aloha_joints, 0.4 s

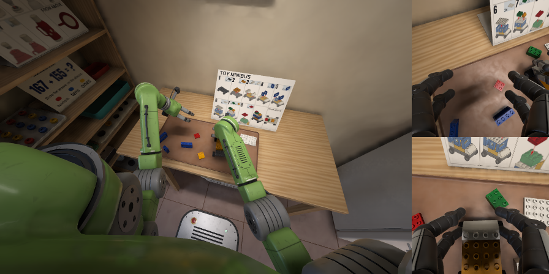R joints -32 -17 80 40 13 -90 142, 566 45 68, 51 6 -86, 12 -99 0, 46, tips 18 -31 147, 18 31 147, -18 37 147, -18 -36 147. L joints 20 -21 79 65 63 -118 95, 569 272 173, 53 -22 -82, -39 -92 0, 88, tips 18 52 147, 18 -52 147, -18 -52 147, -18 51 147. Torso joints 669. Base. Head 15 56. Camera 102 20 704, 54 15 -83, 26 -96 0
[0.350, -0.360, 1.387, 1.129, 1.096, -2.058, 1.654, 0.69, 0.018, 0.052, 0.147, 0.018, -0.052, 0.147, -0.018, -0.052, 0.147, -0.018, 0.051, 0.147, -0.566, -0.296, 1.395, 0.701, 0.228, -1.562, 2.481, 0.36, 0.018, -0.031, 0.147, 0.018, 0.031, 0.147, -0.018, 0.037, 0.147, -0.018, -0.036, 0.147, 0.669, 0.000, 0.000, 0.000, 0.266, 0.970]

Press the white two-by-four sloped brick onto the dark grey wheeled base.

[0.349, -0.356, 1.385, 1.125, 1.095, -2.057, 1.654, 0.70, 0.018, 0.052, 0.147, 0.018, -0.051, 0.147, -0.018, -0.052, 0.147, -0.018, 0.051, 0.147, -0.565, -0.296, 1.379, 0.699, 0.220, -1.541, 2.475, 0.37, 0.018, -0.031, 0.147, 0.018, 0.031, 0.147, -0.018, -0.001, 0.135, -0.018, 0.001, 0.135, 0.669, 0.000, 0.000, 0.000, 0.267, 0.970]
